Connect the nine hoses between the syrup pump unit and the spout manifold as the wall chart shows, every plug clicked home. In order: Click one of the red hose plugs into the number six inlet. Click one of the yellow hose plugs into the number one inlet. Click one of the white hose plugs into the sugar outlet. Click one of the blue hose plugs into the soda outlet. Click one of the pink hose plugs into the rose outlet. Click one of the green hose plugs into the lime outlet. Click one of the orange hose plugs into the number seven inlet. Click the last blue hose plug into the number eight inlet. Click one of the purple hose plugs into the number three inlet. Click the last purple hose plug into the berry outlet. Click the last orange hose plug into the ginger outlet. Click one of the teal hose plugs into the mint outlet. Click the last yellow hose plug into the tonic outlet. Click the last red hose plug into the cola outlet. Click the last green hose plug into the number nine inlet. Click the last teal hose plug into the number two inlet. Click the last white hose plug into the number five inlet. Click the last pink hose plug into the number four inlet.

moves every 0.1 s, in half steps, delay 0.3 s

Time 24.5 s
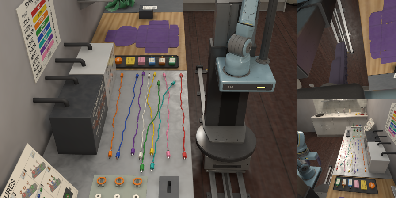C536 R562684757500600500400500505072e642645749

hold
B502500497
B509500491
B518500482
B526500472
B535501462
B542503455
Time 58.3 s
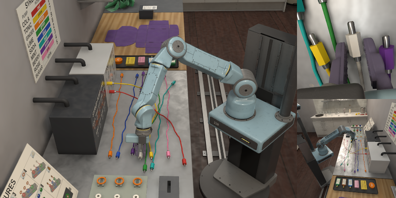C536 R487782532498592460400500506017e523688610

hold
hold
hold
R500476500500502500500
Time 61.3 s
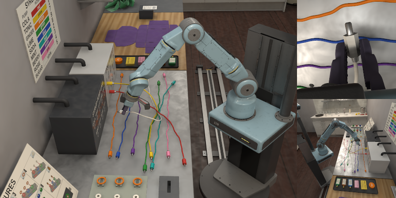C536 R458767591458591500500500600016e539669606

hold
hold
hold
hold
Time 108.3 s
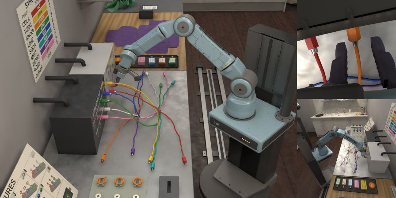C536 R449763653458591503509500600030e540674646

R522492516500538500500
R522496518500538500500
R520500523500538500500
R518502527502536499500
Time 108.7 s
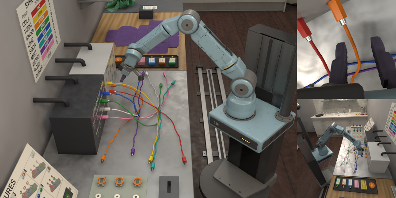C536 R456760656460591514534500594030e542668637

R515502529502536499500
R514504527500538500500
R512506529500538500500
R513506530500538500500
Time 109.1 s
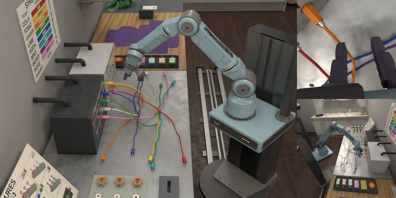C536 R459760661466591525559500581030e541667630

R512506529500538500500e487512490
R515506529500536500500e485514491
R514508532500536500500e483516488
R512506529500538500500e481516489
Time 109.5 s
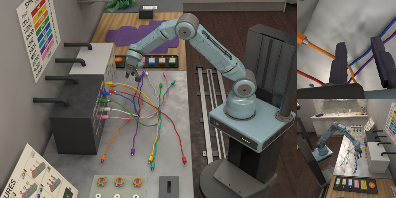C536 R462761667474591533579501561030e538669626

R512506529499538498500
R513508530500536497500
R513508530502538499500
R514508527500538500500
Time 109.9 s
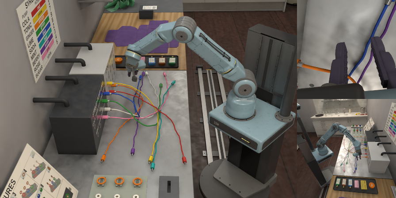C536 R465763674484591539593501536030e535672624

R515510529500538500500
R513514530500536500500
R514518527500532500500
R512524526500526500500
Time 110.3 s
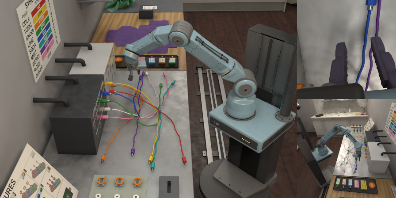C536 R469765681498591542600500505030e531677623

R510530520500516500500
R507528512500508500500
hold
hold
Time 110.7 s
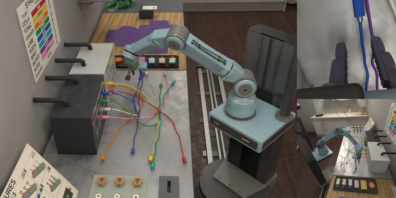C536 R471770685504591542599500489030e527683625

hold
R499506496493500501493
R499512493484500502500
R501516494474500502500
R501518492470500503500
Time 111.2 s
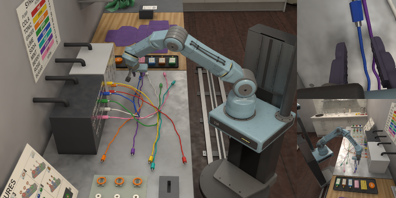C536 R471772686505592540599500488030e527683626

R501524492475500504500
R500528490481500502500
R499534496488500501500
R501532502
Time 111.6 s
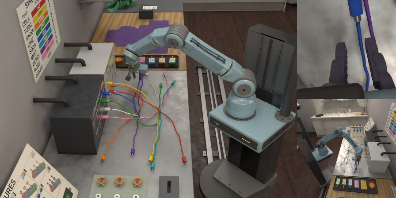C536 R472775684503597524599500488023e528683635

R507522509507500499500
R510508520514500499500
R512500526516500498500
R512500531519500498500
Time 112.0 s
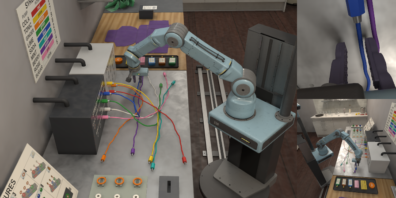C536 R472782684502598518599500488023e527686638

R507500532520500497500
R503498530520500497500
R504498528519500498500
R503500520514500499500
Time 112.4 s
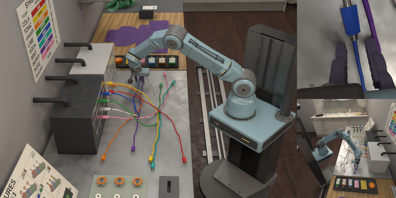C536 R474782690503595531599500488023e525687634

R501500512
hold
hold
R500500500502500499477
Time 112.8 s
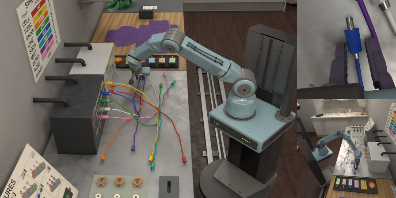C536 R475782695505591541599500488023e524689631

hold
R499500498500500500500
hold
hold
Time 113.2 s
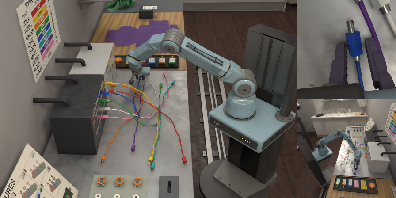C536 R475782695505590542599500488018e523690631

hold
hold
hold
R500478500500496500500
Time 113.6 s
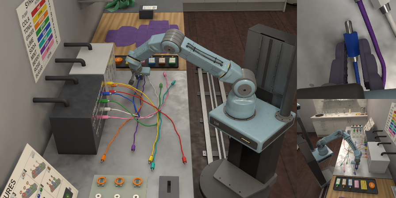C536 R475782695505591542599500488015e523690631

R502458499500492500500
R502454499500482500500
R499460496500472500500
R498464494500466500500
R497464490500464500500
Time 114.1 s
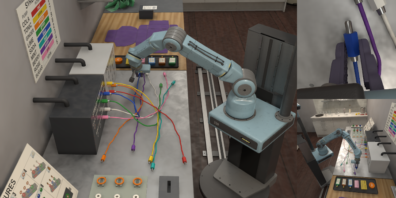C536 R475775695502591542600500495015e527684630

R496468488500464500500
R495470484500464500500
R494474479500464500500
R492478473500462500500
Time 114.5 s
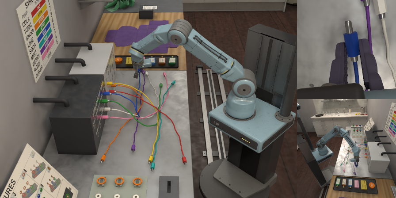C536 R474767692490591541597500524015e533676632

R490486470500464500500
R488494469500464500500
R489500466500464500500
R490502467498464501500
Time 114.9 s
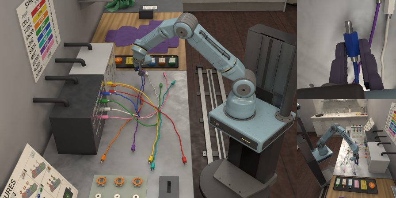C536 R472763687480591537588500547015e539670633

R489502466498464501500
R490502467500464500500
R492504466500464500500
R489504466500462500500
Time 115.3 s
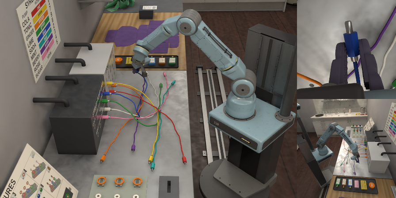C536 R470763679469591529570500572015e543667636

R490504467500462500500
R488504469500464500500e515502536
R485506471498464501500e511506540
R480508475498464501500e505512539
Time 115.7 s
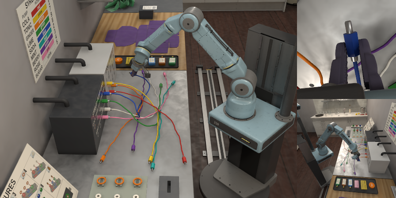C536 R467764672463591520547500588015e546666641

R477510477500464500500e500518543
R477512483500464500500e497524545
R470514488500468500500e492528542
R465516491500474500500e485534537
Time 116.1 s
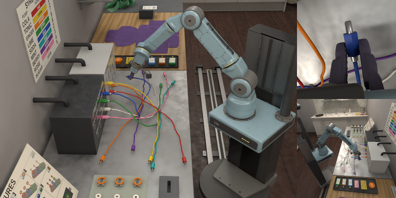C536 R464766667459591511525500597015e547669649

R465516494500482500500e482532522
R470514498
R480508497
hold
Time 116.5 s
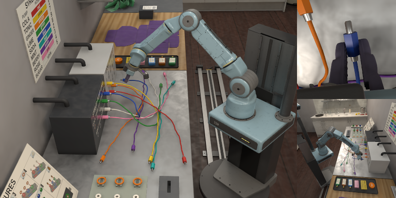C536 R457769665458591502505500600015e544675657

hold
hold
hold
hold
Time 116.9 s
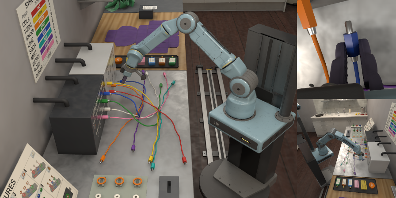C536 R454770665458591502504500600015e543677657

R492498509
R483496521500498500500
R478498524
R477498520
R479498512
R481498507
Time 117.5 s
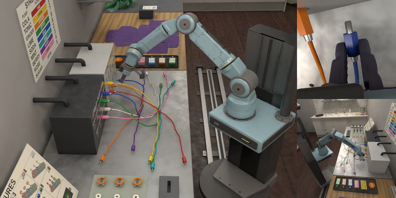C536 R451769669458591502504500600015e542680659

R481500502
R482500499
R482500499
R480500500
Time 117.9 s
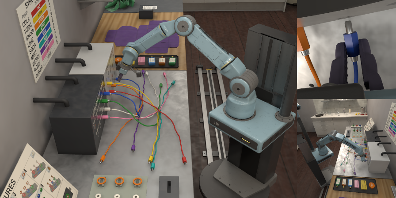C536 R447769670458591502504500600015e539683660

R477500500
R477498500
R477500500
R484500499
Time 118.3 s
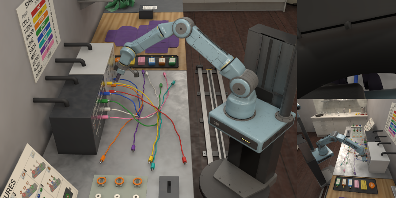C536 R445769670459591502504500600014e537685659

R494500499
R502500499
R503498498
hold
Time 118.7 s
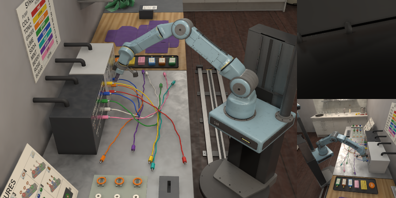C536 R443769670459591502504500600014e536686659

hold
R503498498500498500516
hold
hold
R501500502
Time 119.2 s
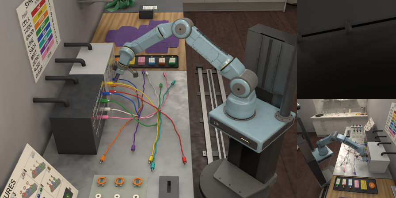C536 R443769670458591502504500600014e537685659

hold
hold
R506492498
R514476495
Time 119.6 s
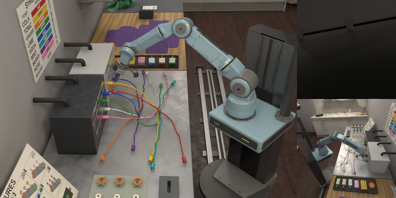C536 R444769670458591502503500600030e537685659

R529466495500506500500
R544468499500518500500
R548474506500528500500
R540480509500534500500
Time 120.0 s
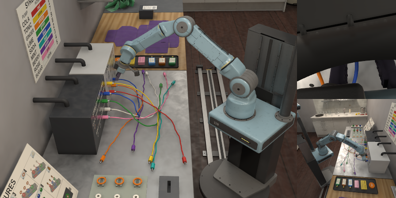C536 R447765669458591502505500600030e540681658

R532490516500538500500
R532494521500540500500
R528498526499538498500
R525500529500538500500
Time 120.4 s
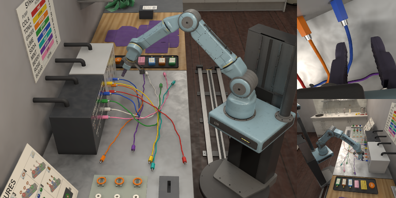C536 R457761672460590514532500595030e545671650

R523504530500540500500
R523504533500540500500
R523506536500538500500
R521508534502538499500
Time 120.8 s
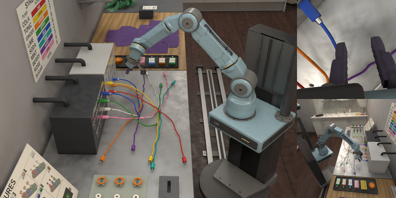C536 R463761678465591525559500581030e544669643

R521506534502540499500e486508485
R521506534500538500500e488508491
R523508536499538498500
R523508533499538498500
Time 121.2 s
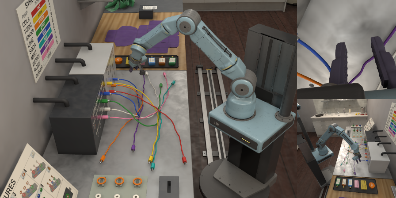C536 R467762686474590534580500561030e541670639

R521510534500538500500
R523510536500540500500
R520514533500538500500
R520516530500536500500
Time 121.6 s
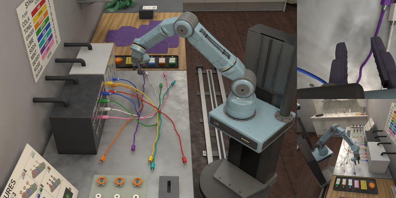C536 R472764692483591539592500539030e538672637

R519524528502528499500
R516532523502518499500
R511530514500508500500
hold
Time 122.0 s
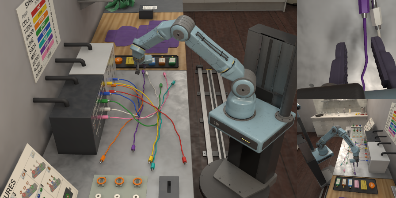C536 R477768700495591542599500512030e534677637

R500504500500500500500
hold
R500500500
R501502512500500500492
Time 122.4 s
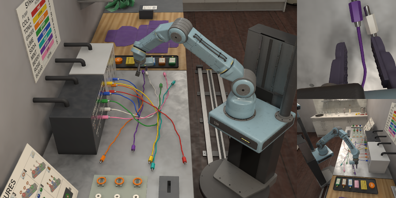C536 R477771701496591542600500510030e532679638

R502508532
R502514552
R502514559
R503520553
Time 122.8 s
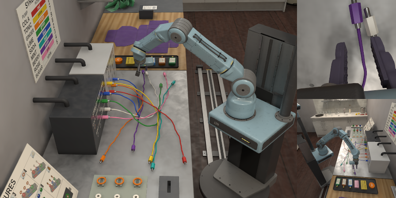C536 R478773705496591542600500510022e532680640

R501528540
R499532521
R499532506
R502526493
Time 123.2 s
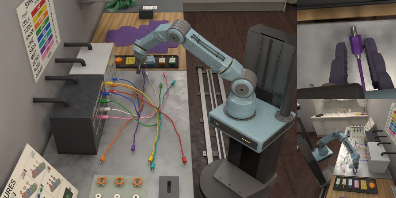C536 R478777715496591542600500510022e531686648

R502514483
R502504476
R502502473
R502500483
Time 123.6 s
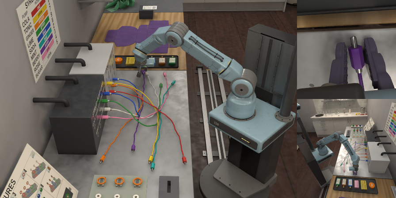C536 R478782714496591542600500510022e529688648

R501500492
R500502497
hold
R500500500499502498478
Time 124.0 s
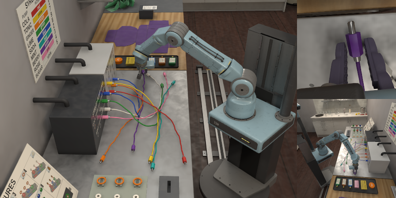C536 R479782710496591542599500510022e529687645

hold
hold
hold
hold
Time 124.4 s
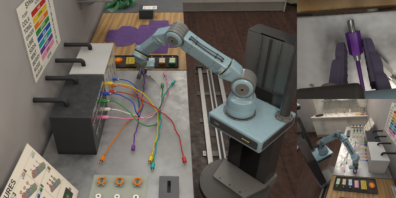C536 R479782710497591542600499509017e529687645

hold
hold
hold
R500476500500496500500
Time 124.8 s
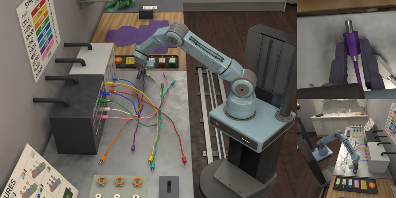C536 R479782710497591542600499509016e529687645

R500452497500492500500
R499438493500480500500
R497440487500470500500
R493440478500464500500
R493446468500462500500
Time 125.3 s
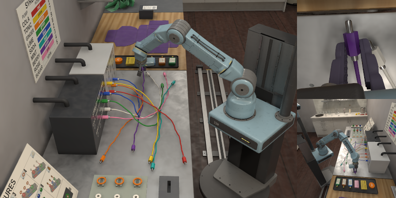C536 R479774710494591541599499517016e533682645

R489454456500462500500e544456501
R488462449498462501500e540462499
R486470445498462501500e532468496
R485478441500462500500e528472496
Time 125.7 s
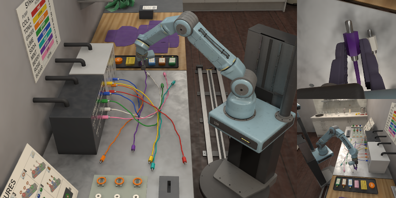C536 R476761701481591537589500546016e542671645

R485482441500462500500
R485482438500462500500
R485484438500462500500
R485484438500462500500
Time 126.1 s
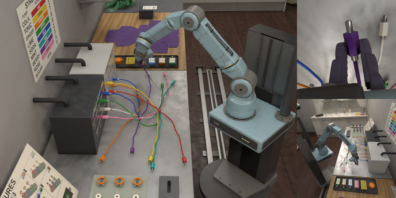C536 R473756689471591530572500570016e548665644

R485484438498462501500
R485484438498462501500
R485484441500462500500
R482484441500460500500
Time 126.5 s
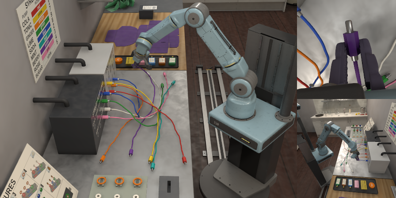C536 R470753675463591521549500587016e553662644

R476488443500460500500
R470492448500462500500
R459498456498466501500
R453504468498472501500
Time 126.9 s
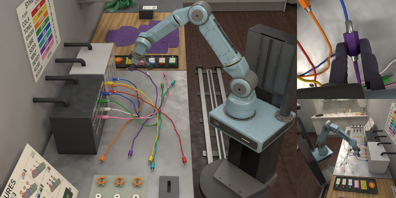C536 R466750664459591511525500597016e555661646

R454508483500484500500
R463510491500494500500
R479506496
hold
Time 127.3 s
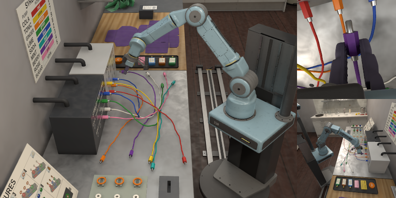C536 R457750657458591502505500600016e550666649

hold
hold
R491498512
R483496521500498500500
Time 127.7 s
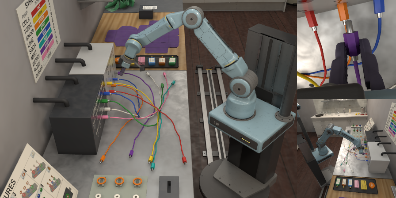C536 R454751657458591502504500600016e548668649

R480496523
R479496522
R480498513
R479500506
R481500502
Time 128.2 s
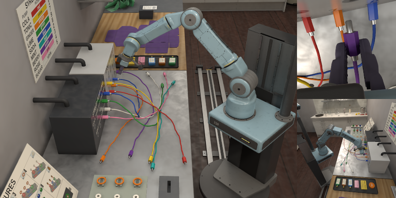C536 R450750661458591501503500600016e546671652

R481500502
R483500501
R480500500500500500500
R477500500
